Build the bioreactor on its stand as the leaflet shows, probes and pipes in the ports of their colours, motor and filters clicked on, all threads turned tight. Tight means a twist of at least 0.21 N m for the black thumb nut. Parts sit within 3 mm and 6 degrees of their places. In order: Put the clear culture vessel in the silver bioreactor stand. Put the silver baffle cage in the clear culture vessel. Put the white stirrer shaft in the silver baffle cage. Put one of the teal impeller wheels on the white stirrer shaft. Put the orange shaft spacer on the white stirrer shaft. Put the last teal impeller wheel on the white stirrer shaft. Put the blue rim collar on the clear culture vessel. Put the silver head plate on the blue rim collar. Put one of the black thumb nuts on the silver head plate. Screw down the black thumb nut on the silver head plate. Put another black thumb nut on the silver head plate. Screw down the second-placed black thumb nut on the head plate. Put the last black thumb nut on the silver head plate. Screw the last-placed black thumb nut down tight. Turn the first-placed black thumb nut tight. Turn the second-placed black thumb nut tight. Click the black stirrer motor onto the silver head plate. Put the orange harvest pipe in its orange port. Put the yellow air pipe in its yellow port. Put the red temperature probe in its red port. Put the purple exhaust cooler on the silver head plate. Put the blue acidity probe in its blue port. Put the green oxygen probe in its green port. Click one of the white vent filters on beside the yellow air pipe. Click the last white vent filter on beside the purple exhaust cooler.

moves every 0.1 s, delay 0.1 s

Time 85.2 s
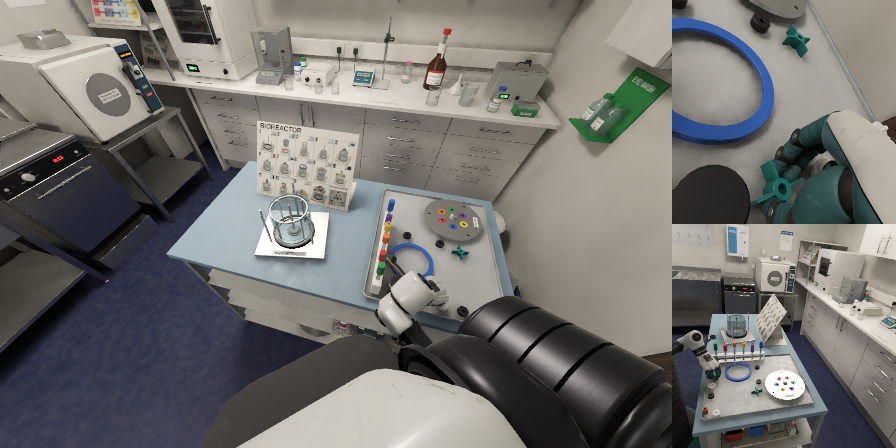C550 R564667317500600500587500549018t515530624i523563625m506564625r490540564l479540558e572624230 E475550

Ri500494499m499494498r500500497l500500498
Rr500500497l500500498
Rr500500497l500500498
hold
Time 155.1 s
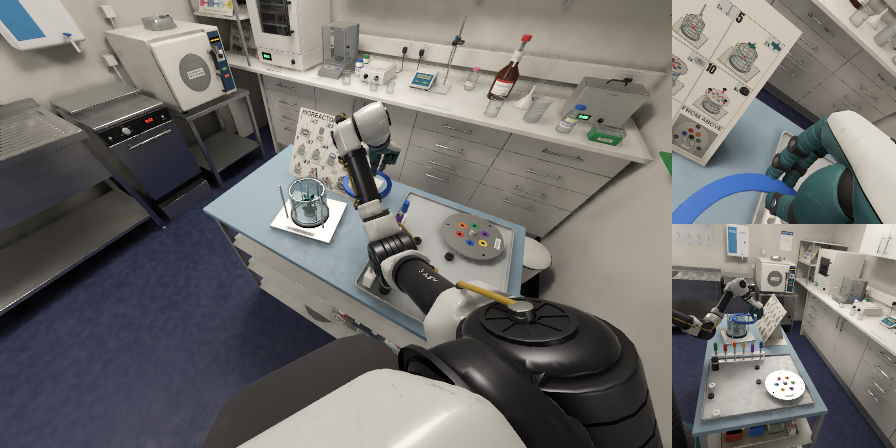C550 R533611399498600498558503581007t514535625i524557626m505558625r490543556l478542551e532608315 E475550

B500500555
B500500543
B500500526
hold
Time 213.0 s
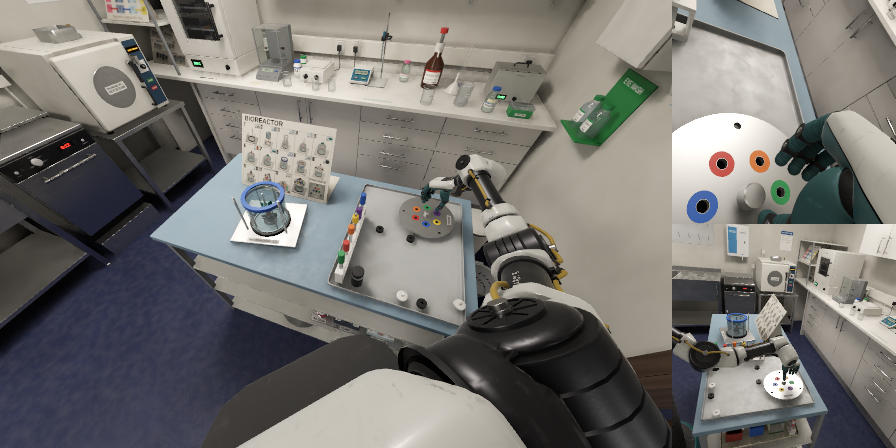C550 R591651401499600500439500579042t515519624i521575625m504575625r488576622l472577610e588594306 E475550

R499500497
R498504495500501499500
R497509493
R497512494501501499500
R498512495501501500500
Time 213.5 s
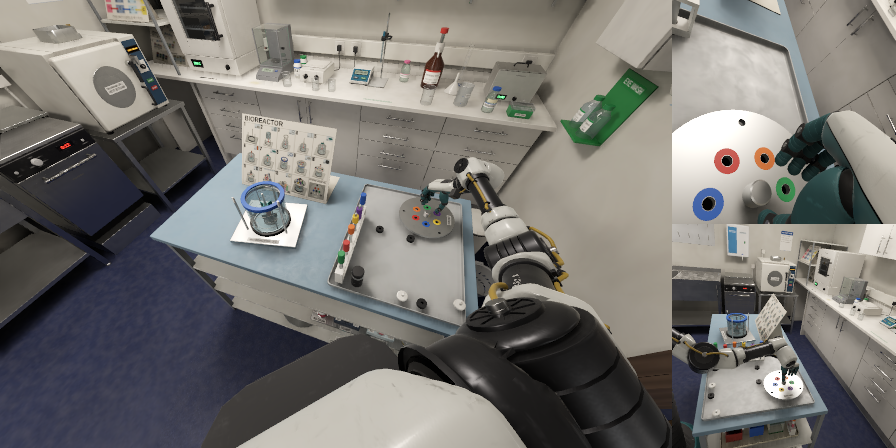C550 R590653400500600500440500580042t515519624i521575625m504575625r488576622l472577610e588595304 E475550

R498511497
R499510498
R499508499
R499506499
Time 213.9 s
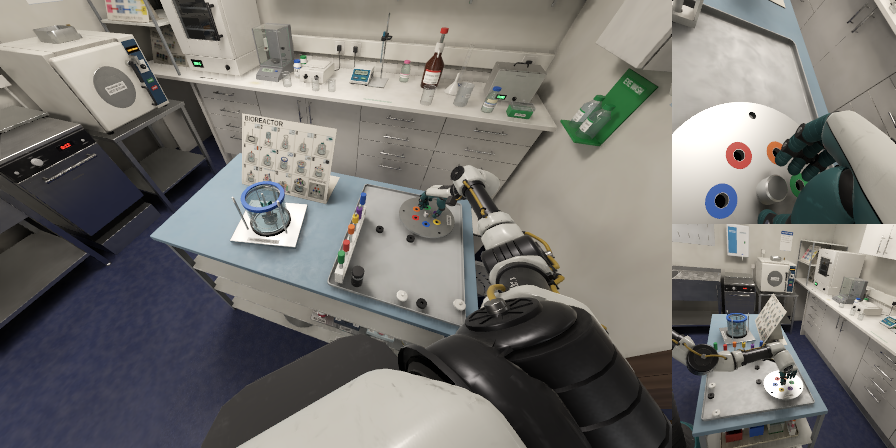C550 R590659399500600501441500580042t515519624i521575625m504575625r488576622l472577610e587597304 E475550

R498504498
R499503498
hold
hold
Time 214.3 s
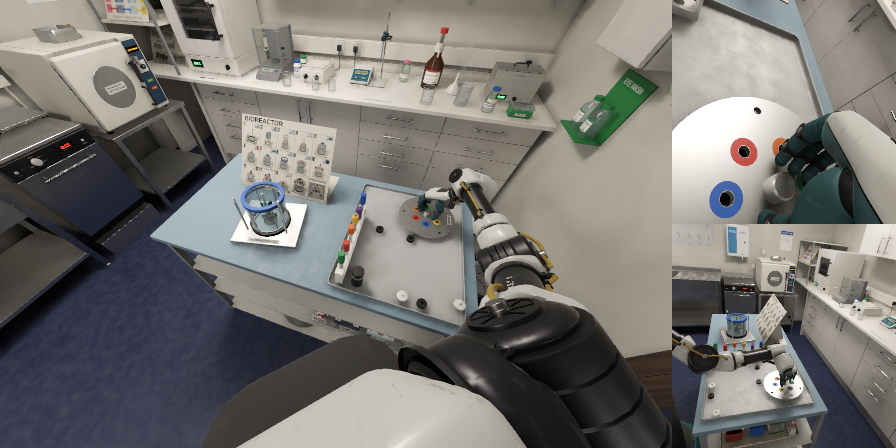C550 R590662399500600501441500580042t515519624i521575625m504575625r488576622l472577610e586598305 E475550

hold
Rt500506500i500495500m500495500r500495500l500497500
hold
Ri500495500m500495500r500495500l500497500
Rt500504500i500495500m500495500r500495500l500496500
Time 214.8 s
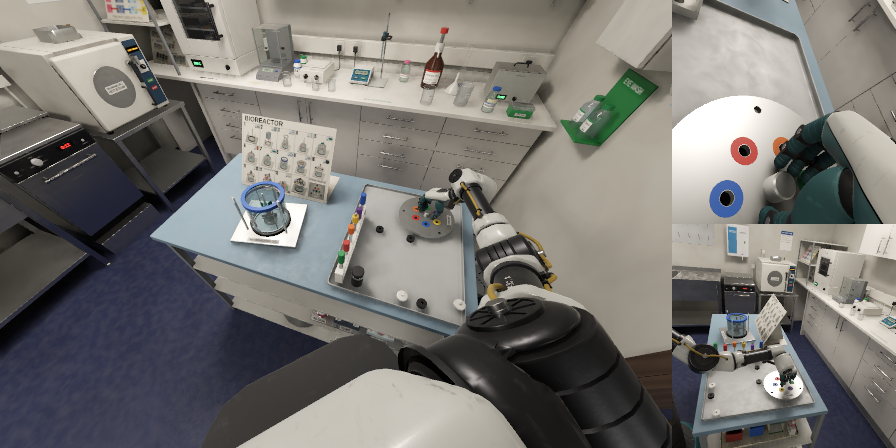C550 R590662399500600501441500580034t515523624i521572625m504571625r488572622l472575610e585598305 E475550

Rt500504500i500495500m500495500r500495500
Rt500504500i500495500m500495500r500495500l500496500
Rt500505500i500495500m500495500r500495500l500495500
Rt500505500i500495500m500495500r500495500l500494500
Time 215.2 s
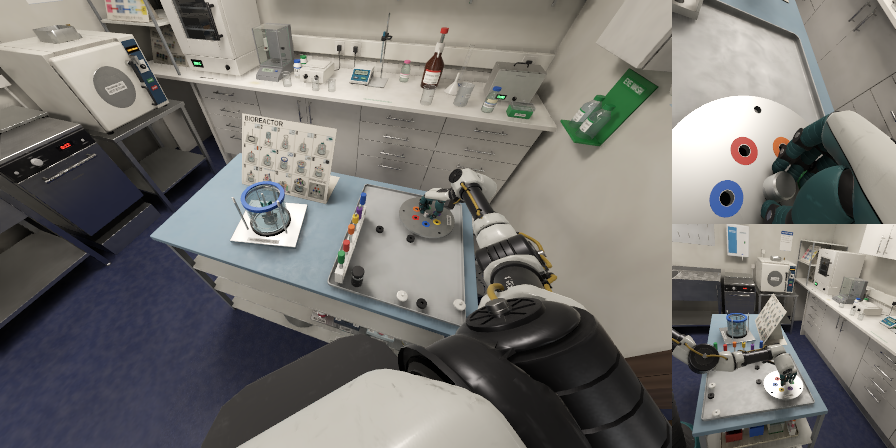C550 R590662399500600501441500580023t515527625i521566625m504565625r488566622l472571610e585598305 E475550

Rt500502500i500499500m500495500r500495500l500494499
Rt500505498i500496499m500498499r500494500l500492499
Rt501517495i499490497m500496498
Rt502522492i499487496m501495497
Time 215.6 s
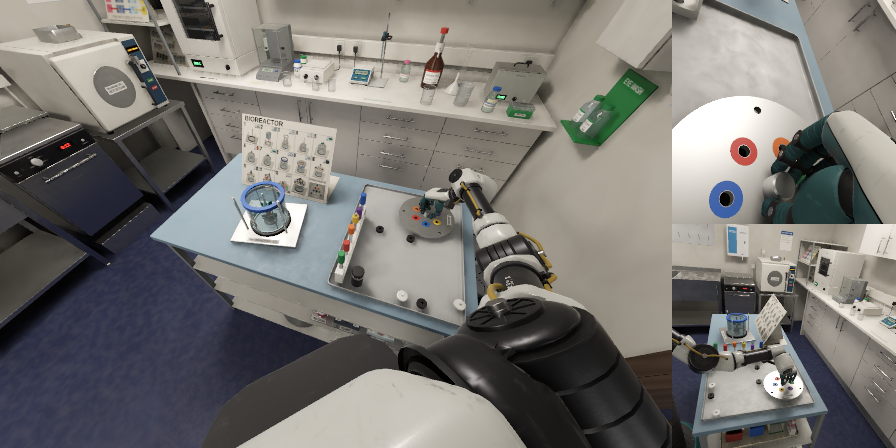C550 R590662399500600501441499580019t515529625i521564626m504562626r488559622l472563609e585598305 E475550

Rt502521493
Rt502521493i500487496m501494498l501499500
Rt502521493i500486496
Rt502522492i499486495m500493497
Rt502523491i498485495
Rt502526490i498484494m500492497
Rt502527490i499483494
Rt503527489
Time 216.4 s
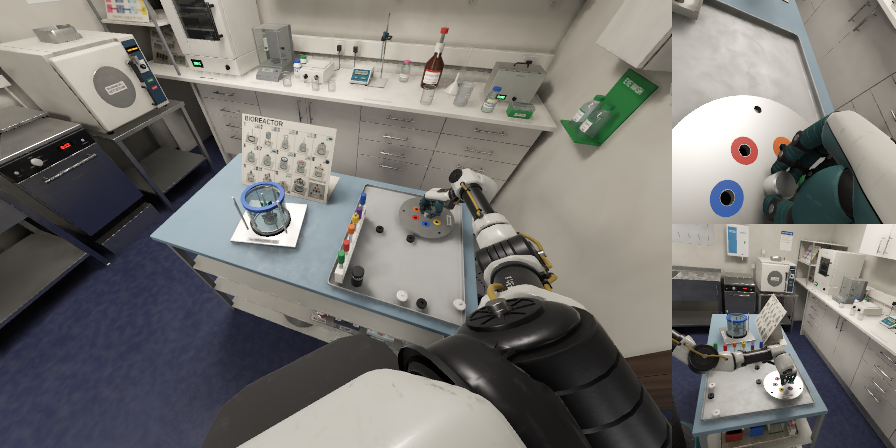C550 R590662399500600501441499580016t515531624i521563626m504562625r488557622l473558609e585598305 E475550

Rt503528489
Rm501492496
hold
R499494499
R499487499
R498478499500501500500
R496468499500502500500
R490460498500506500500
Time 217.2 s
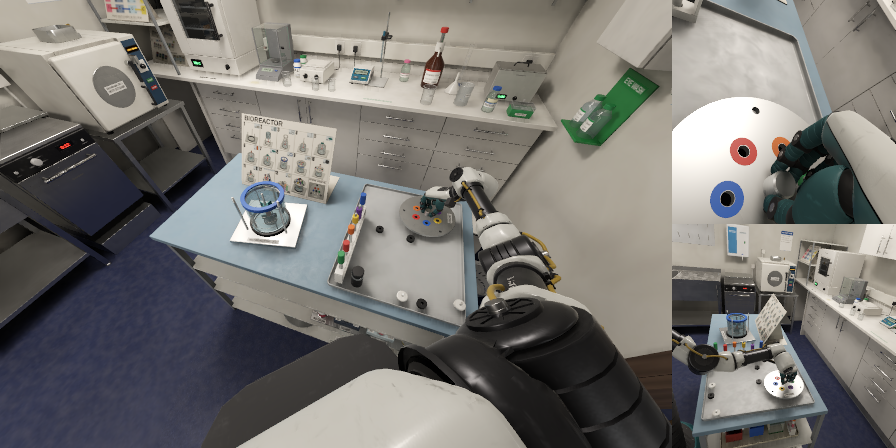C550 R590659399500600500441500581016t515532624i521564626m504562625r488557622l473558609e587597303 E475550

R481458499500512499500
R471458500500517500500
R465461501500520500500
R464463501500521500500
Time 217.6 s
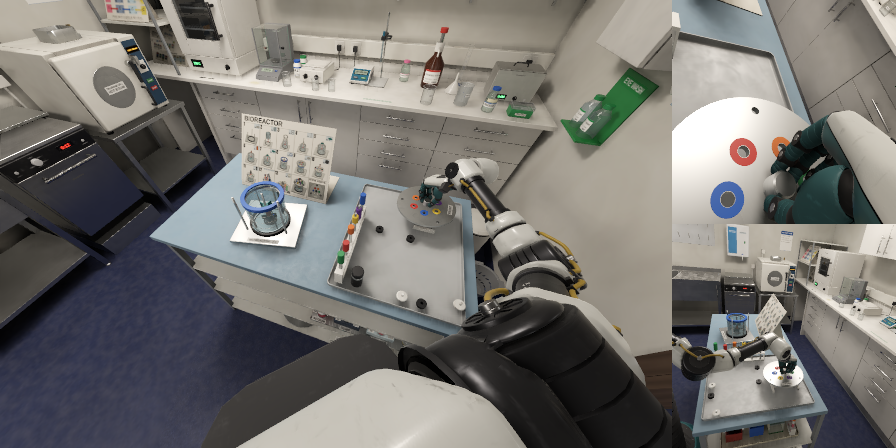C550 R583645399501600500453500588016t515532624i521564626m504562625r488557622l473558609e594595298 E475550

R463467502500522500500
R463469502501523500500
R463471502501522500500i499482493m500490496
R464473502500522500500
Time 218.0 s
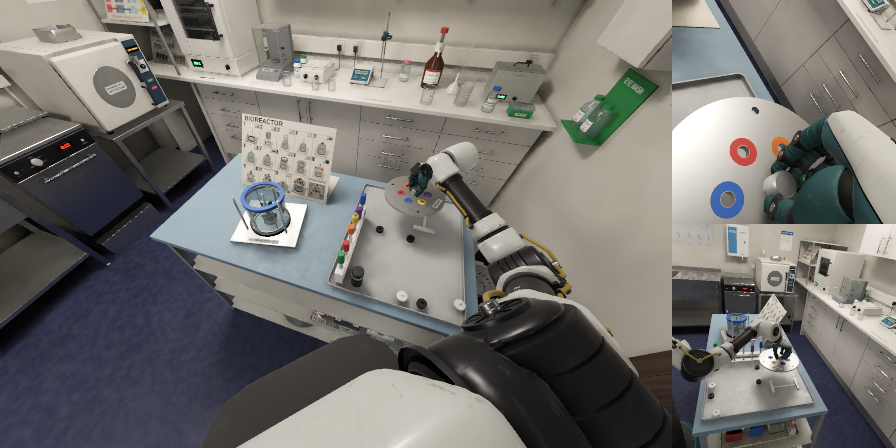C550 R569633400501600500482500598016t515532624i521564626m504562625r488557622l473558609e588600299 E475550

R464475502500522500500
R464477501500522500500
R464479501500522500500
R464481501500522500500
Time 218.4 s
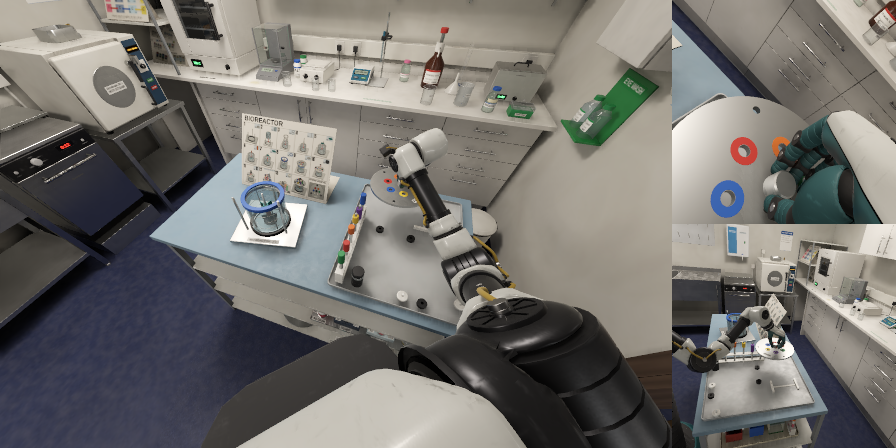C550 R555624402500600500513500599016t515532624i521564626m503562625r488557622l473558609e568609305 E475550

R463483501500522499500
R463485501500522499500
R463486501500522499500
R463488501499522499500
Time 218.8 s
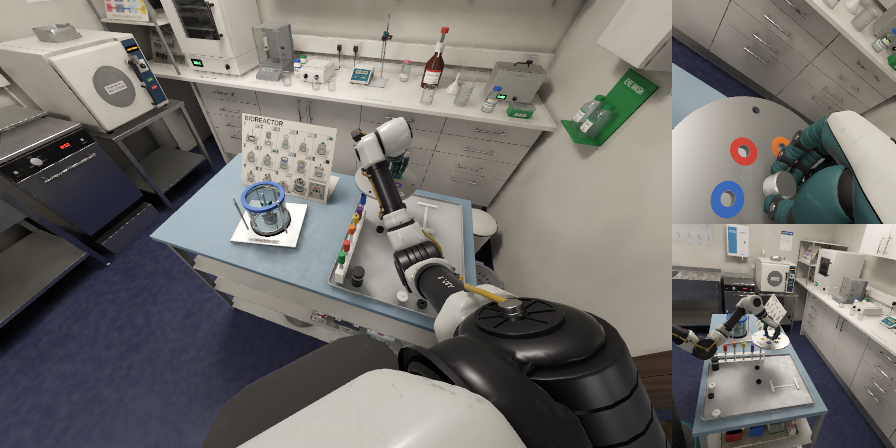C550 R541618403500600500543500590016t515532624i521564626m503562625r488557622l473558609e543611312 E475550

R463489501499521500500
R465491501500521500500
R467493501501520499500
R470494500500519499500
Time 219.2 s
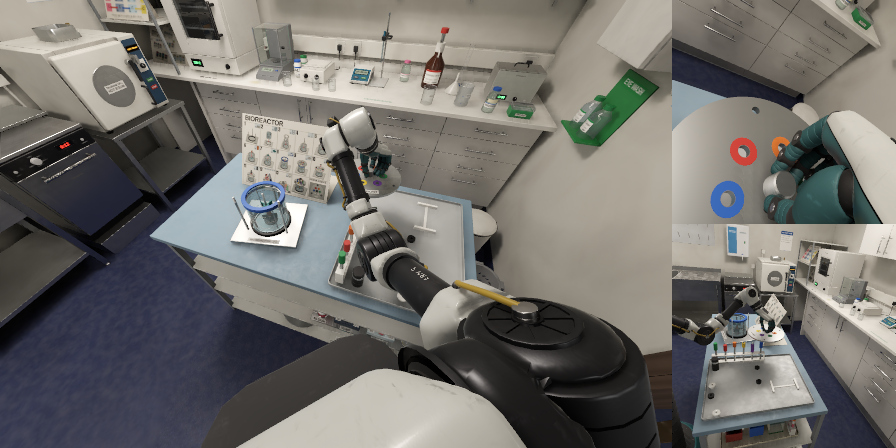C550 R527616404500600499568500573016t515532624i521564626m503562625r488557622l473558609e524605316 E475550

R472495500500517500500
R476495500500515500500
R478496500500513500500
R481496500500511500500
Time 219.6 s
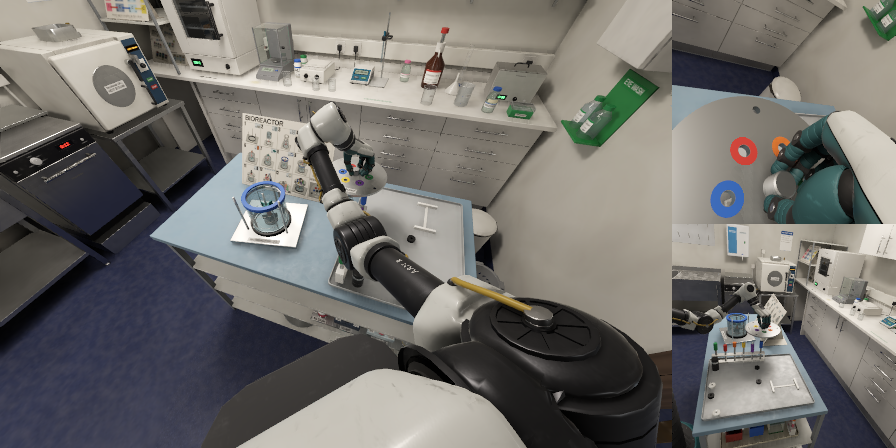C550 R516615404500600499584500554016t515532624i521564626m503562625r488557622l473558609e512597318 E475550

R484496499500509500500
R487496499501508500500
R490496498501506500500
R494496498500504500500
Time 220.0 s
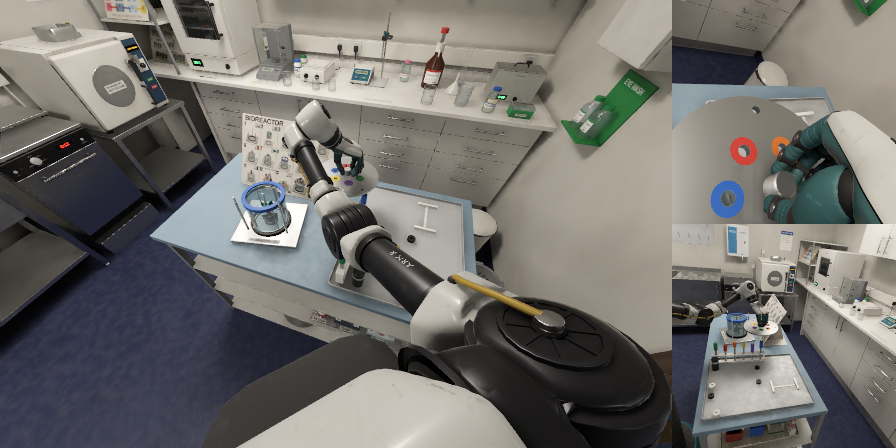C550 R509616405500600499591500542016t515532624i521564626m503562625r488557622l473558609e507590320 E475550

R497496498
hold
hold
hold
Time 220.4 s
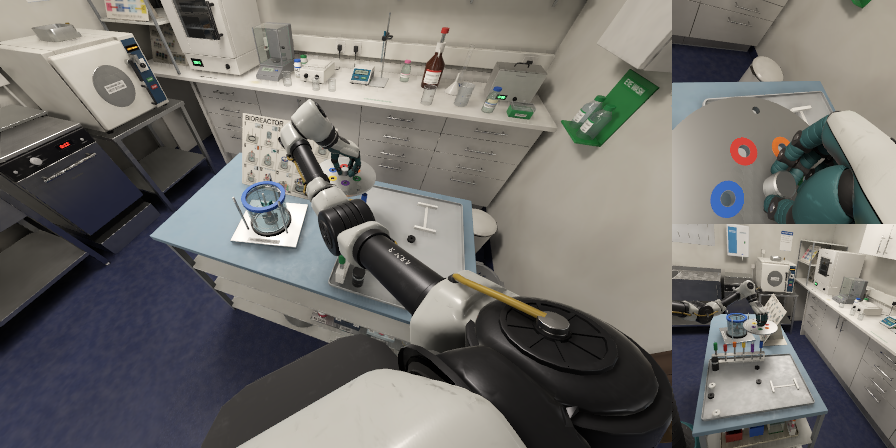C550 R508616405500600499592500538016t515532624i521564626m503562625r488557622l473558609e506588320 E475550

B500500504
B500500515
B500500531
B500500545
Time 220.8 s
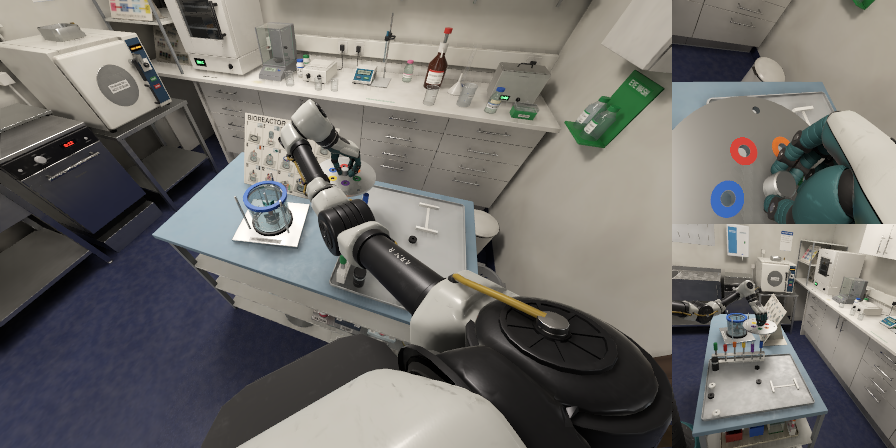C550 R508616405500600499592500538016t515532624i521564626m503562625r488557622l473558609e506588320 E475550

B500500557
B500500566
B500500571
B500500569
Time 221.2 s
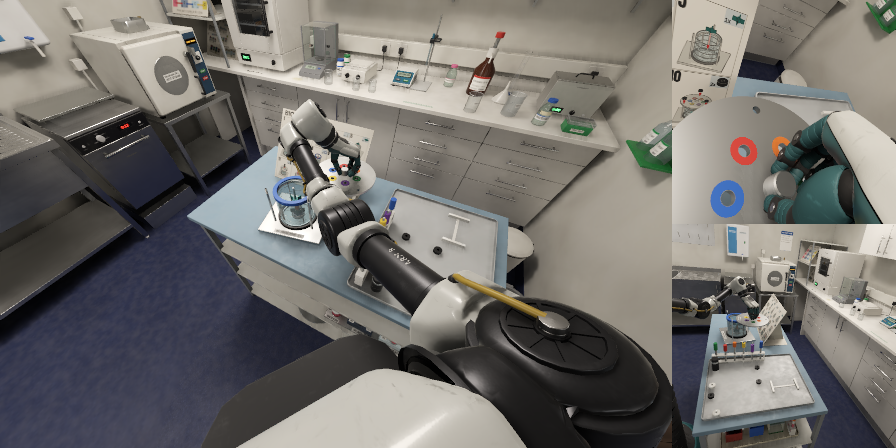C550 R508616405500600499592500538016t515532624i521564626m503562625r488557622l473558609e505588320 E475550

B500500565
B500500554
B500500542
B500500529
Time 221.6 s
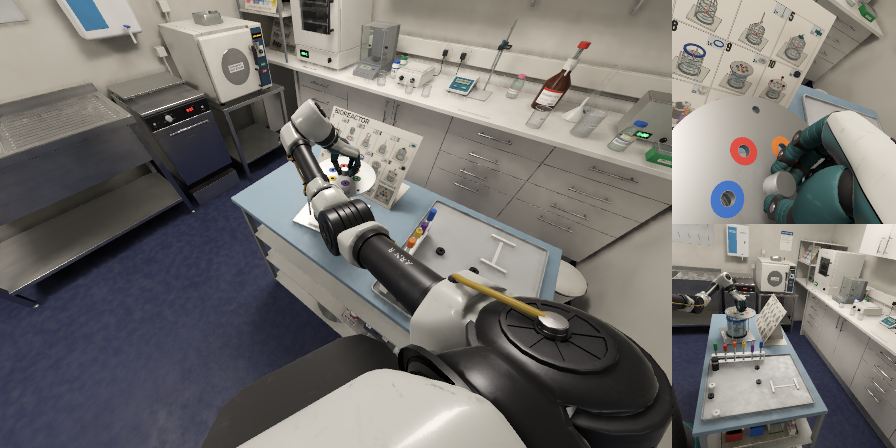C550 R508616405500600499592500538016t515532624i521564626m503562625r488557622l473558609e506588320 E475550

B500500512
hold
hold
R497495493 B500500500
